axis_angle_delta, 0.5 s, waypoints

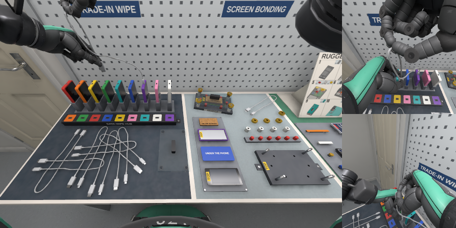R 494 246 425, -23 58 -78, 73 63 25, 0, tips 17 40 107, 19 53 108, 6 45 65, -10 42 57, -22 41 52. L 507 233 307, 19 -55 -81, -94 -33 0, 0, tips 15 -36 124, 16 -55 126, 6 -44 72, -10 -40 64, -21 -39 58. Base. Head 0 43. Camera 118 0 488, 67 0 -74, 0 -100 0

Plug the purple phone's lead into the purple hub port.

right position: 0.0 0.0 0.0; gripper: 0.0; thumb: 0.1 0.5 -0.3; index: 0.1 -0.5 -0.3; middle: 0.0 -0.1 0.0; ring: 0.0 -0.1 0.1; little: 0.0 0.0 0.0
left position: 0.0 0.0 0.0; gripper: 0.0; thumb: 0.1 -1.2 -0.4; index: 0.1 1.1 -0.4; middle: 0.0 0.0 -0.6; ring: 0.0 0.0 -0.6; little: 0.1 -0.1 -0.5
base: 0.0 0.0 0.0
